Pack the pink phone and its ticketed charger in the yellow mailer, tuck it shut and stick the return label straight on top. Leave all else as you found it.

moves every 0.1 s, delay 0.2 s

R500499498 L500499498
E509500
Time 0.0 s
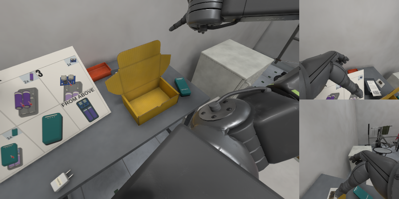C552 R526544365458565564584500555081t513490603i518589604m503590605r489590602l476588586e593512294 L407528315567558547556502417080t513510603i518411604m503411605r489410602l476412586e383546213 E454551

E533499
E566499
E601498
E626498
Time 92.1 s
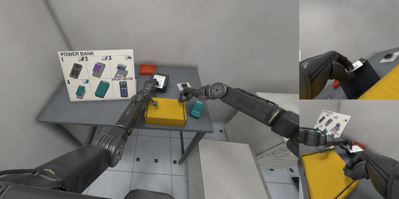C551 R539632355453588489458489590000t513536604i520542605m505542605r492535551l482534546e602576276 L507642393538569561481571432009t513468605i520448606m505444605r492466555l482467550e461610283 E507550

Lt502482492i497512496m499510496
L498499498t502485493l501500498
L498497498t501490495i498513495r500500498l500500498
L497493498t502491496r500500498
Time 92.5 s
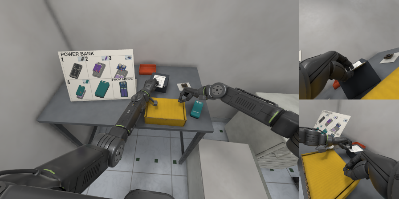C551 R539632355453588489458489590000t513536604i520542605m505542605r492535551l482534546e601576276 L507641393539569562481571433000t513461602i520450605m505446604r492466553l482467548e461610283 E507550

L497486498r500500498l500500498
L497483494t502490496r500500498
L496480489t501489495m500503499r500500498l501499498
L495477485r500499498
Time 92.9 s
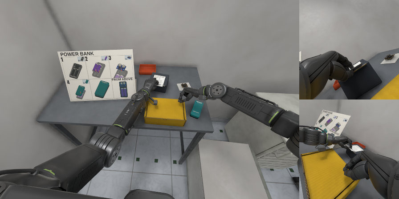C551 R538632355453588488458490590000t513536604i520542605m505542605r492535551l482534546e601576275 L507639393538569562481571432000t513462602i520452605m505451603r492466551l482467546e452609285 E507550

L495470483m500503499l500499498
L495465483r500499499
L496467483m500504498r500499499
L496472485
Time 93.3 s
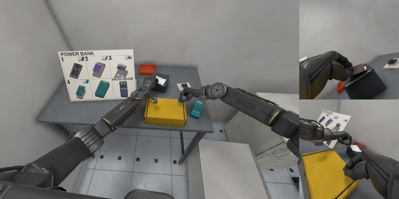C551 R539632355453588489458489590000t513536604i520542605m505542605r492535551l482534546e602576276 L506631390538569562482571432000t513461602i520454604m505450603r492466548l482466544e436606290 E507550

L497481490
hold
Lr499499499l500499500
hold
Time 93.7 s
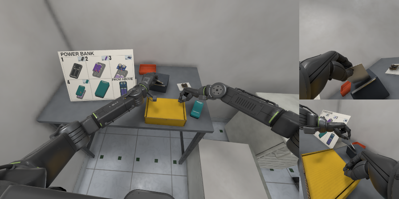C551 R539632355453588489458489590000t513536604i520542605m505542605r492535551l482534546e602576275 L505622385538569562481571432000t513461602i520454604m505450603r492465548l482466543e429603291 E507550

L500499499
hold
L500491499
L499479499
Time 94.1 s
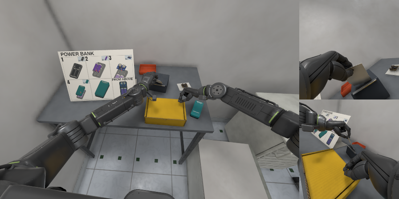C551 R539632355453588488458489590000t513536604i520542605m505542605r492535551l482534546e602576275 L505622385538569561481571432000t513461602i520454604m505450603r491464547l482465543e429603291 E507550

L499465496e486480513
L498456492500500499500e481477513
L492462485501499499500e477483506
L483478478
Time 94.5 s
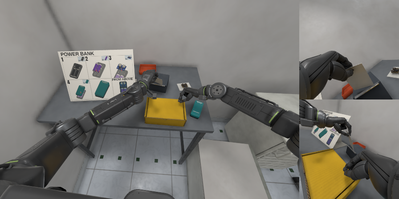C551 R539632355453588489458489590000t513536604i520542605m505542605r492535551l482534546e602576275 L505615385538569562481571432000t513461602i520454604m505450603r491464547l482465543e425598294 E507550

L470498475501497499500
L457511476501496499500
L454517477501495499500
L460515476501495499500
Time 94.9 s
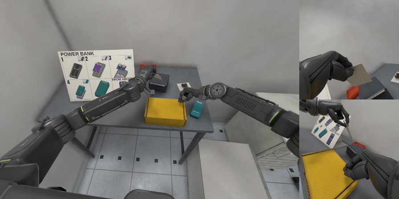C551 R539632355453588488458489590000t513536604i520542605m505542605r492535551l482534546e602576275 L499608379538568563483572432000t513461602i520454604m505450603r491464547l482465543e415597290 E507550

L482508473501495499500
L507498469501494500500t501490496i498510496e501510489
L530490467500494500500
L546485466500493501500
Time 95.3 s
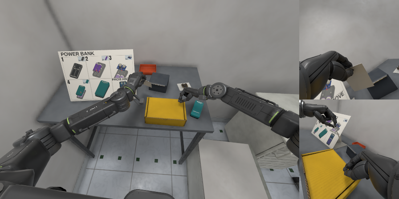C551 R539632355454588489458489590000t513536604i520542605m505542605r492535551l482534546e602576276 L489612371535567566488573432000t513461602i520454604m505450603r491464547l482465543e409601282 E507550

L554485466499494501500
L557486467499494501500e551517509
L554494470498496501500
L549504475
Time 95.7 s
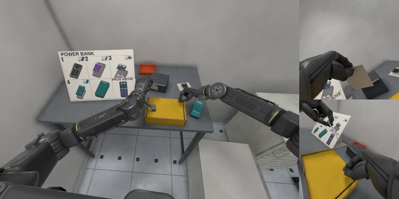C551 R539632355453588488458490590000t513536604i520542605m505542605r492535551l482534546e602576276 L502608360530567568492572431000t512461602i520455604m505450603r491464547l482465543e421607283 E507550

L536516482499499501500
L521525489
L509523494
L502515497
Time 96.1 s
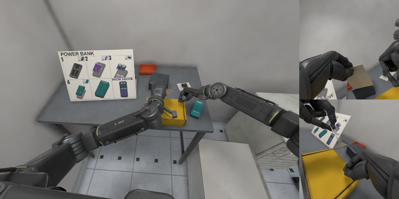C551 R539632355453588489458489590000t513536604i520542605m505542605r492535551l482534546e601576276 L517610353527569568494571430000t512461602i520455604m505450603r491464547l482465543e433611283 E507550

hold
hold
hold
hold
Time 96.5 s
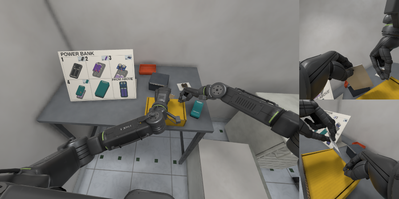C551 R539632355453588489458489590000t513536604i520542605m505542605r492535551l482534546e602576276 L519615352527569568494571430000t512461602i520455604m505450603r491464547l482465543e434612281 E507550

L499502500499497497500
L499504501499493494500e509503497
L499507502499489490500
L500508503499486488500t502489495i497510495m500505498
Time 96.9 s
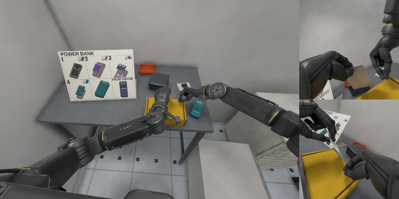C551 R539632355453588489458489590000t513536604i520542605m505542605r492535551l482534546e602576276 L519616352527569567496571429000t512461602i520455604m505450603r491464547l482465543e435613280 E507550

L500510503499486488500
L500511502499489490500
L499511501500493494500
L499510499
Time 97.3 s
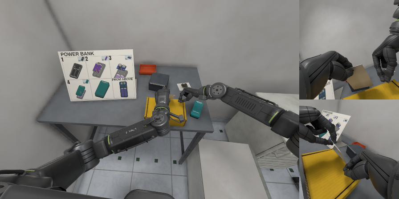C551 R539632355453588489458489590000t513536604i520542605m505542605r492535551l482534546e601576276 L519619354525567570515569429000t512461602i519455604m505450603r491464547l482465543e441615277 E507550

L498508496
R498499499 L498507491
R493500501 L498509486501500500500
R486502504 L498512482502500500500
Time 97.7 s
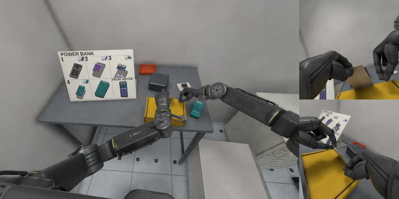C551 R539632355453588489458489590000t513536604i520542605m505542605r492535551l482534546e601576276 L519622353525566571520568430000t512461602i519455604m505450603r491464547l482465543e443617275 E507550

R476504507 L497515480
R469505510 L497517480502500499500
R465505511 L497519482502500499500t503490496
R465505512 L498520483e497504492
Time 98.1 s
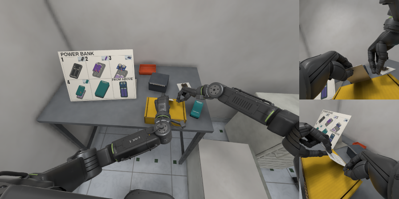C551 R534633357453588488458490590000t513536604i520542605m505542605r492535551l482534546e597577279 L518626348525565572520570431000t512461602i519455604m505450603r491464547l482465543e441619271 E507550

R466506511 L498522486502500500500
R469508510e473503518 L498522488
R477510507 L498520491
R486512504 L499515493501500500500
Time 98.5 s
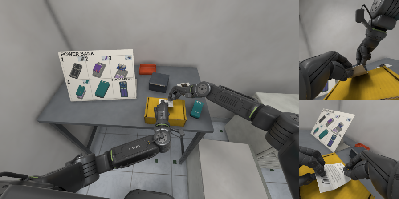C551 R523635361453588488458490590000t513536604i520542605m505542605r492535551l482534546e589579285 L518633343525563574521571433000t512462602i519455604m505451603r491464547l482465543e440620268 E507550

R494513501 L499509495
R498512499 L500504497t502492497i499508497m500503499
Lt501497499i500503499m500501500
Lt500501500i500499500m500499500
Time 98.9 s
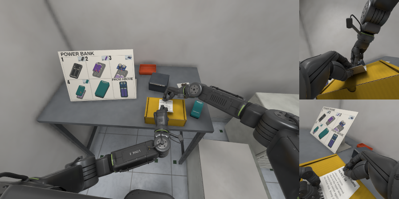C551 R519639363453588488458489590000t513536604i520542605m505542604r492535551l482534546e585581286 L518638341525562574521572433000t512462603i519455604m505451603r491464547l482465543e441621267 E507550

Lt500501500i500498500m500499500
Lt500502500i500498500m500498500
Lt500502500i500497500m500497500
Lt500504500i500496500m500496500
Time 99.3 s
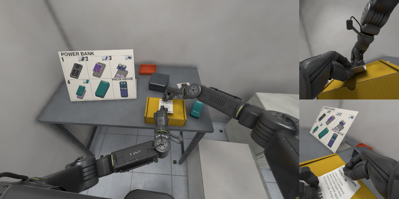C551 R518639363453588489458489590000t513536604i520542605m505541604r492535551l482534546e585581287 L518638341525562574521572433000t512463603i519454604m505449603r491464547l482465543e441621267 E507550

Lt500504500m500499500
Lt501504500m500501500
Lt501503500m500503500
Lm500503500
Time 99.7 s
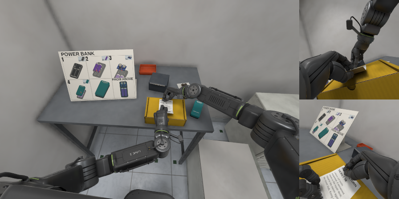C551 R518639364453588489458489590000t513536604i520542605m505541603r492535551l482534546e585581287 L518638341525562574521572433006t511467603i519450604m505446603r491464547l482465543e441621267 E507550

hold
hold
hold
hold
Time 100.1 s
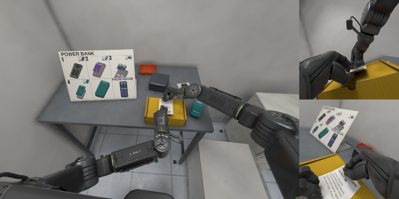C551 R518639364453588489458489590000t513536604i520542605m505541603r492535551l482534546e585581287 L518638341525562574521572433006t511469602i519450604m505450603r491464547l482465543e441621267 E507550

L500500500t502500501
Rm500500501 Lt502499501
hold
Lt502499500
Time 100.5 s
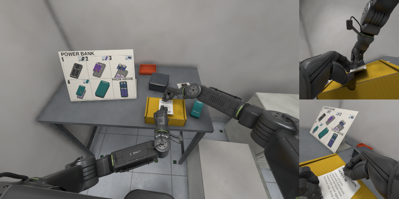C551 R518639364453588489458489590000t513536604i520542605m505541603r492535551l482534546e585581287 L518638342525562574521572433006t512469603i519450604m505450603r491464547l482465543e441621267 E507550

hold
hold
hold
hold
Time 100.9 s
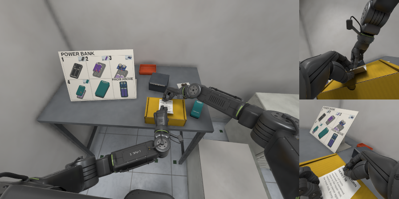C551 R518639364453588489458489590000t513536604i520542605m505541603r492535551l482534546e585581287 L518638342525562574521572433005t513467603i519450604m505450603r491464547l482465543e441621267 E507550

L500500494
L499500488t501502500m500499500
L497499481500501500500t501507501i500498501m500497501r500501504l500500502
R500503498 L493497478499502500500t499508501i500497501m500496501r500501503l500502504
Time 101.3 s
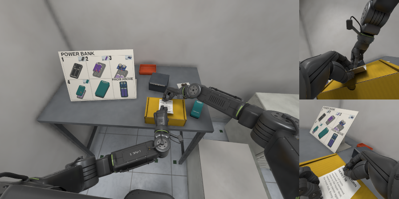C551 R518639363453588489458489590000t513536604i520542605m505541603r492535551l482534546e585581287 L518638341525562574521572433005t513467603i519450604m505450603r491464547l482465543e441621267 E507550

R500497498 L483491479498507500500t499510501i500493500m500493501r500502506l501503504e469501487
R500490495 L472485483496513501500t499505501i500496500m500497501l501501504
R499488484 L463480486494518502500t500508501i500492501m500493501r500501504l500500502
R496490471 L458477487494520502500t500503500i500497500m500497500l500500502
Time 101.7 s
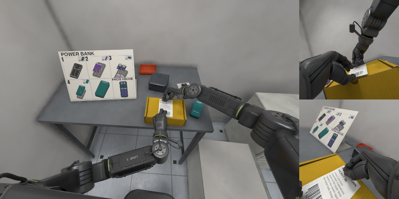C551 R518639363453588489458489590000t513536604i520542605m505542604r492535551l482534546e585580287 L515637334528563572518571431019t513476604i519445605m505444604r491466552l482467547e432621263 E507550

R496498466 L457476486493521501500t500508500i500493500m500492500
R497506470 L458475487493521501500t500501500i500499500m500499500r500500501e428458508
R499512481 L458476488493521501500t500506500i500494500m500495500l500500501e431450509
R499513490 L459476489493521502500t500502500i500498500m500499500
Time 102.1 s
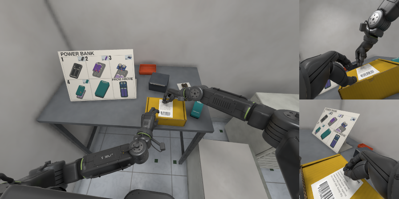C551 R518637355454588489458489590000t513536604i520542605m505542605r492535551l482534546e593577283 L502630329541569559500565424032t512483604i520438605m505438605r491467555l482467549e409612263 E507550

R500503496 L463479490494519501500t500508500i500493500m500493500
R500493495 L470482491495515501500t500510500i500490500m500490500
R499489483e511487498 L481488494497510501500t500509500
R498490471
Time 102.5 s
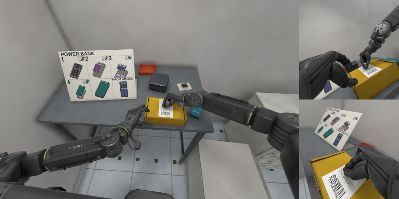C551 R518639352453588489458489590000t513536604i520542605m505542605r492535551l482534546e594578282 L490623325552574544482559422042t512488605i520433605m505433605r491467555l482467550e390595264 E507550

R497498467 L497498498499502500500
R498505471
R498512480
R499513490
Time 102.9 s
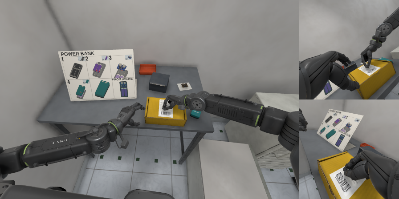C551 R517637344454588489458489590000t513536604i520542605m505542605r492535551l482534546e598575280 L486620324554575538476557422056t512495605i520426605m505426605r491467555l482467550e386591264 E507550

R499510496
R500505498
R500498497m500499500
R502490497
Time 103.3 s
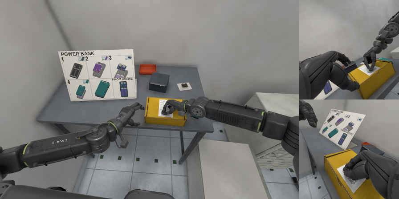C551 R517640342453588489458489590000t513536604i520542605m505541604r492535551l482534546e599576279 L486621324554575538476557421056t512495605i520426605m505426605r491467555l482467550e387591265 E507550

R507481495501501500500t501501500i499500500m500500501r500500501l500500501
R514474493504503501500t501498500i500502500m500503500r500500502
R523474487507506501500t500491500i501509500m500510500l500500501
R530477484510508502500t500496500i500504500m500504500r500500502l500500501
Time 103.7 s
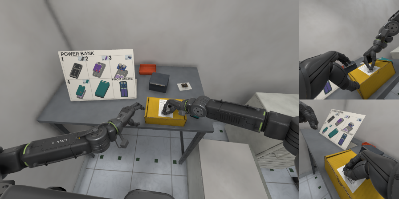C551 R518637341453588490458489590000t513535604i520542605m505542605r492535551l482534546e602575277 L486621324554575538476557421056t512495605i520426605m505426605r491467555l482467550e386591264 E507550

R535480482511509502500t500493500i499508500m500507500l500500501
R537481482511509502500i499504500m500503500r500500502l500500501
R537482482511509502500t500492500i500509500m500508500l500500501
R537482482511509502500t500497500i500503500m500503500l500500501
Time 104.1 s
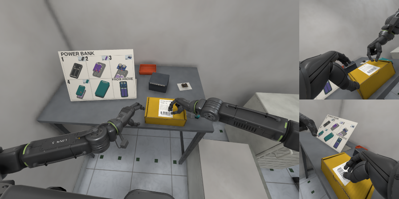C551 R527629337452588503467478592008t513529604i520550605m505550605r492534553l482534548e611576264 L486620324554575538476557421056t512495605i520426605m505426605r491467555l482467550e386591264 E507550

R537482482511509502500t500493500i500507500m500507500r500500501
R536482482511509502500t500497500i500503500m500503500
R532484484510508502500t500492500i500508500m500508500r500499501
R526487486509506501500t500489500i500510500m500510500l501499501
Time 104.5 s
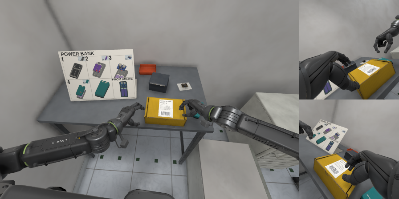C551 R540623332451585519477467591021t513522604i520557605m505557605r492534555l481534549e618577248 L486621324554575538476557421056t512495605i520426605m505426605r491467555l482467550e386591265 E507550

R517492491
R508496495503502500500
hold
R500500499
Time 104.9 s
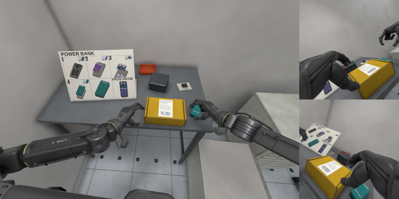C551 R548619328452582530483458589042t513512604i520567605m505567605r492533556l482533550e621576239 L486620324554575538476557421056t512495605i520426605m505426605r491467555l482467550e386591265 E507550

hold
hold
hold
hold
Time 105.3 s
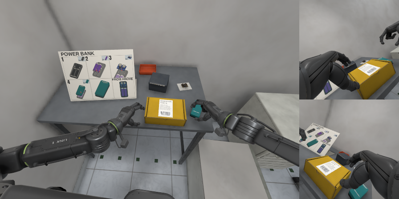C551 R548619328452582530484458589044t513511604i520567605m505567605r492533556l482533550e621576239 L486621324554575538476557421056t512495605i520426605m505426605r491467555l482467550e386591265 E507550

hold
hold
hold
hold
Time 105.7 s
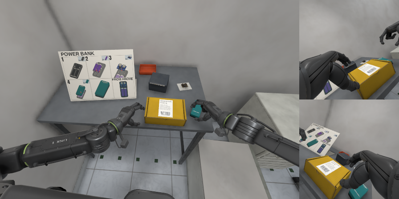C551 R548619328452582530484458589044t513511604i520567605m505567605r492533556l482533550e621576239 L486621324554575538476557421056t512495605i520426605m505426605r491467555l482467550e386591265 E507550

hold
hold
hold
hold
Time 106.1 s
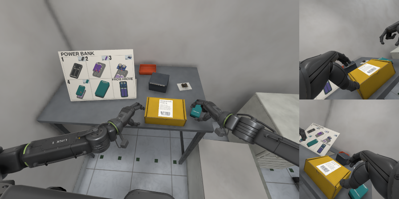C551 R548619328452582530484458589044t513511604i520567605m505567605r492533556l482533550e621576239 L486621324554575538476557421056t512495605i520426605m505426605r491467555l482467550e386591265 E507550

done
